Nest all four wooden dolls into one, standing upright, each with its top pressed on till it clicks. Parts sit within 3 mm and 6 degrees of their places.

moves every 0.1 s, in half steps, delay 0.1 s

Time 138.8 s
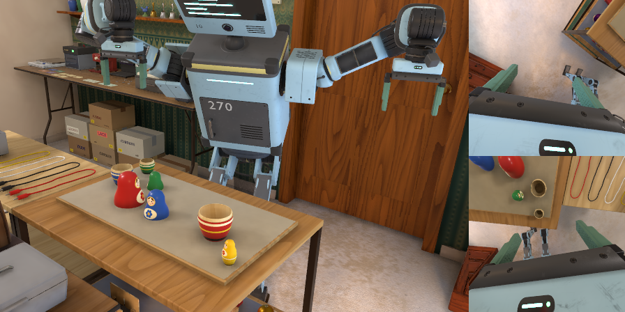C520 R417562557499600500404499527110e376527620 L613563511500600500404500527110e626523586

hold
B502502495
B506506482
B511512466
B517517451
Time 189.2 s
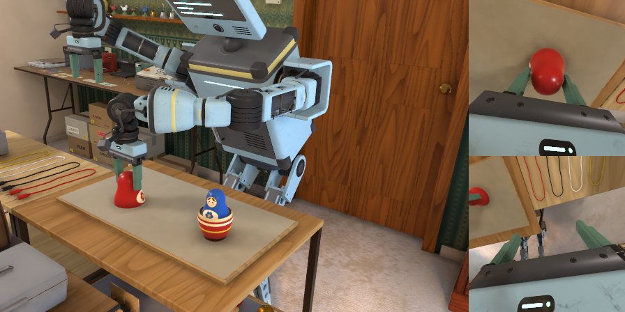C520 R383562576499600501420499560110e379530650 L429622509500600500420500560058e506566513

hold
hold
L515478490
L533456477e535472476
L556442464e554464465
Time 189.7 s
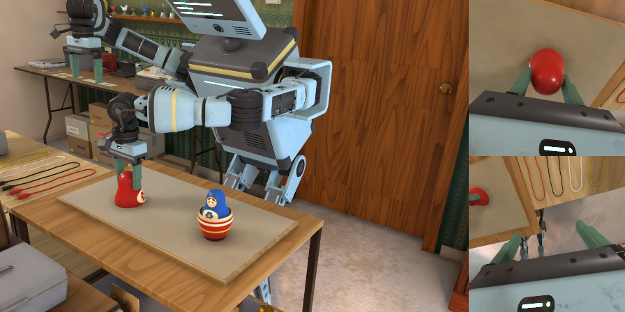C520 R382562576499600501420499560110e379530650 L431618508500600500420500560057e509563511

L569442455e566468463
L577440448e574472464
L580444449e575476468
L581446447e569476473
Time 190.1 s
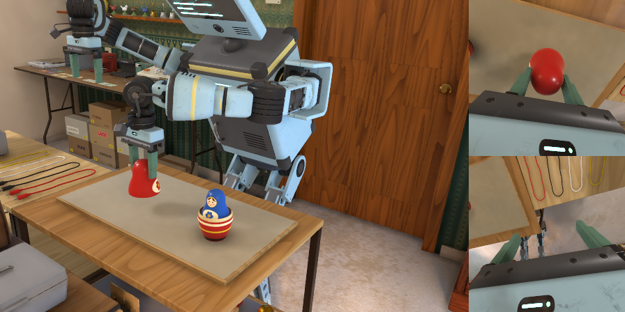C520 R383562576499600501420499560110e379530650 L446606498500600500420500560057e525557503

L580446446e571476479
L580448446e570476483
L583454446e567482486
L583454446e568484490
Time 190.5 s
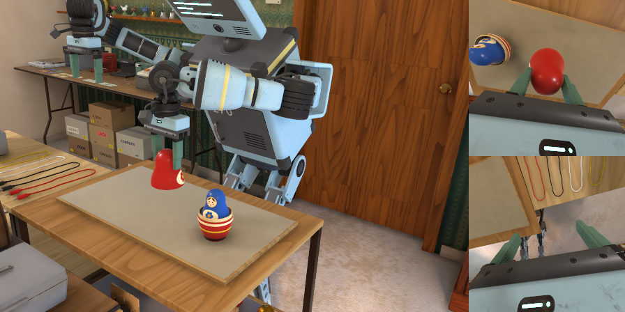C520 R383562576499600501420499560110e379530650 L464595486500600500420500560057e541552499

L583456446e566482494
L581462447
L577472448
L563486457
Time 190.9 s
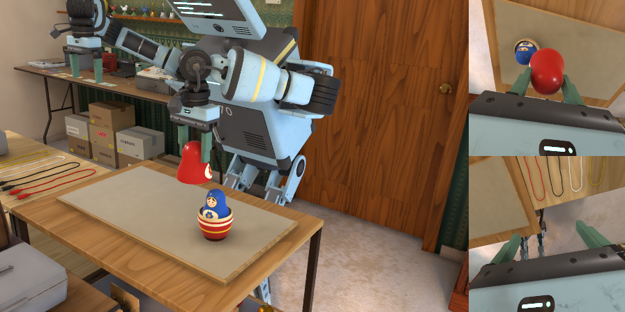C520 R383562576499600501420499560110e379530650 L481586475500600500420500560057e554550498

L548496467
L530512480
L514524491
L503520497
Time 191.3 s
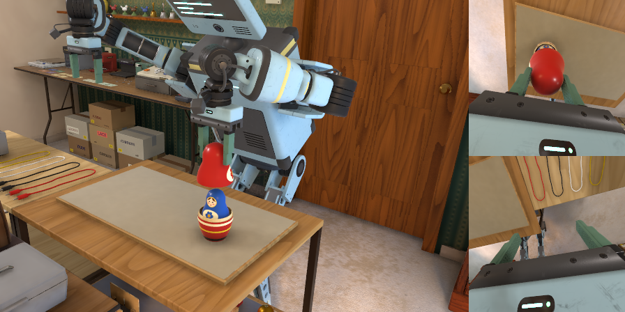C520 R383562576499600501420499560110e379530650 L491586468500600500420500560057e559552498

hold
hold
hold
L498522501
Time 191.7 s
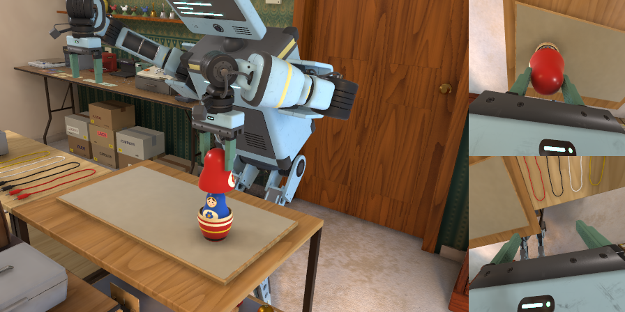C520 R383562576499600501420499560110e379530650 L491588468500600500420500560057e560552498

L497546500
L499558498
L500558500e509520498
L500550500e507514499
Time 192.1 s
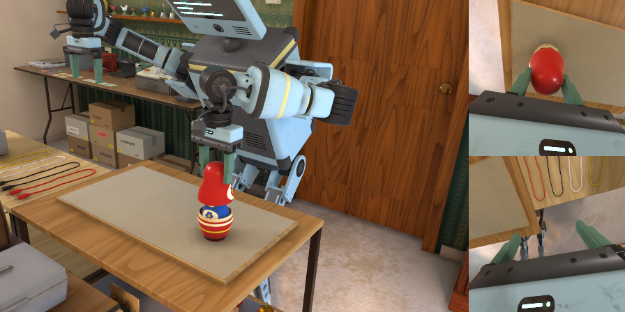C520 R382562576499600501420499560110e379530650 L490599468500600500420500560057e561557497

L500536500
L500526500
L500524500
L500522500
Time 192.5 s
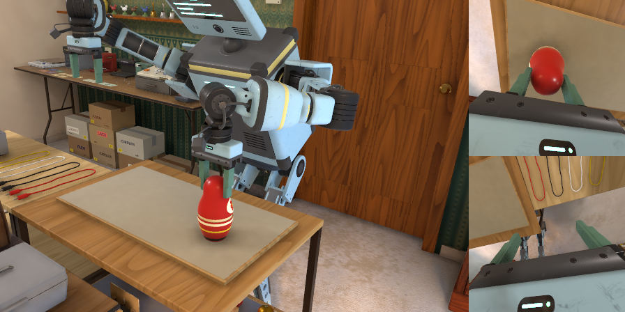C520 R383562576499600501420499560110e379530650 L490606468500600500420500560057e562559497

L500520500
L500520500
hold
hold
L500510500
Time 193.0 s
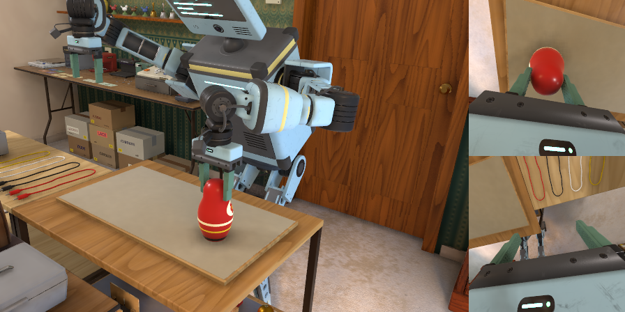C520 R383562576499600501420499560110e379530650 L490607468500600499420500560058e562560497

L500502500502500499517
L500500500
hold
L501498502
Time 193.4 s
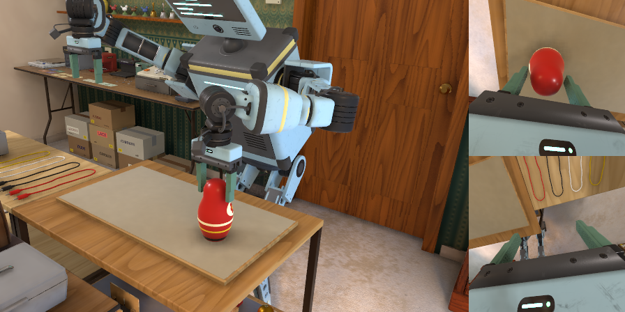C520 R382562576499600501420499560110e379530650 L490607468500600500420500560075e562560497

L501494502
L500472500
L500448500
L500440500
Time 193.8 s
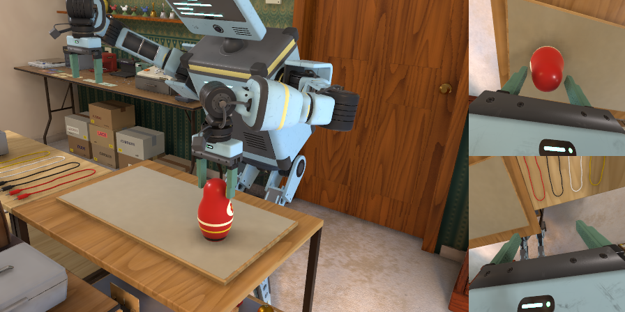C520 R383562576499600501420499560110e379530650 L491601468500600500420500560075e561558497

L507446502
L525456508e524476503
L547462515
L568460522
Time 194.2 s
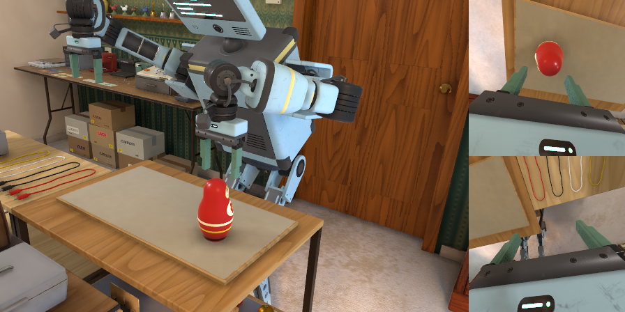C520 R382562576499600501420499560110e379530650 L496591470500600500420500560075e566553498

L575456524
L568460522
L553468516
L529484510
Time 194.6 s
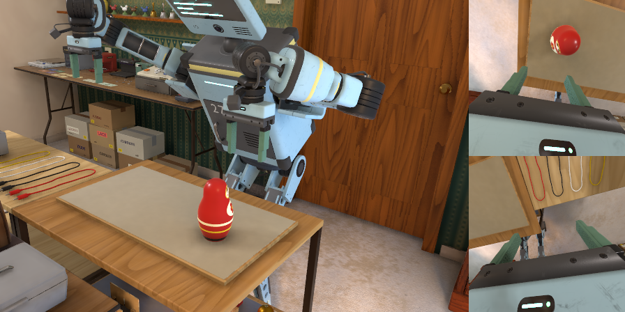C520 R383562576499600501420499560110e379530650 L510582474500600500420500560075e578552501

hold
hold
L499500498
hold
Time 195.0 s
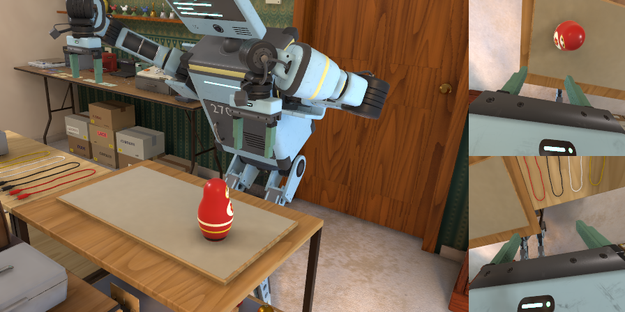C520 R382562576499600501420499560110e379530650 L511582475500600500420500560075e579552501

hold
hold
hold
hold
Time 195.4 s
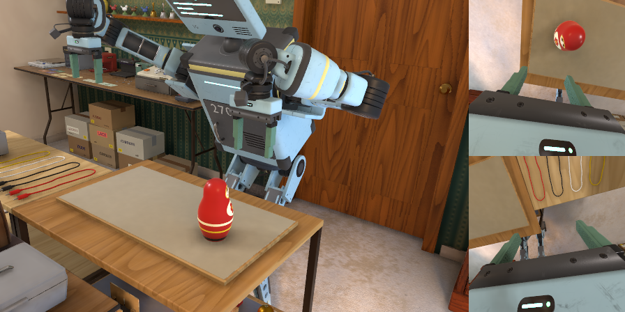C520 R383562576499600501420499560110e379530650 L511582475500600500420500560075e579552501

hold
hold
hold
hold
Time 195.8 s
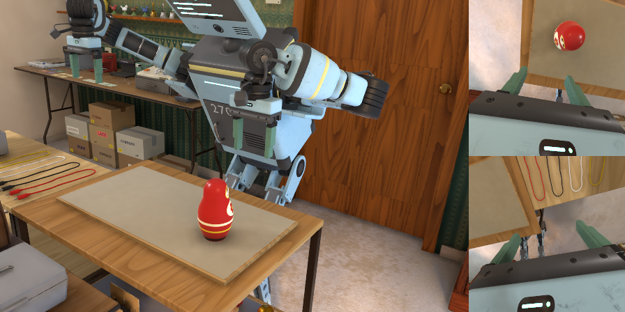C520 R383562576499600501420499560110e379530650 L511582475500600500420500560075e579552501

done
